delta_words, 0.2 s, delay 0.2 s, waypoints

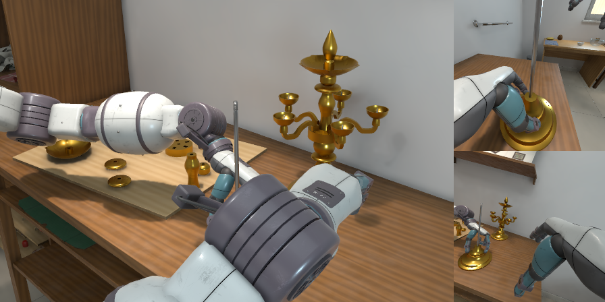R 96 387 566, 3 86 52, 65 -41 64, 119, tips 21 -14 152, 30 130 154, 6 130 155. L 7 599 897, -15 82 -54, -95 4 32, 46, tips 23 -13 153, 21 -103 154, 9 -56 78. Base. Camera 664, -1 42 91, 100 3 0

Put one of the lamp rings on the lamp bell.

R right 0t500500500i500500500 L right 0 tipaway 0 open 10t499507500i500492500m500501512 B500500500
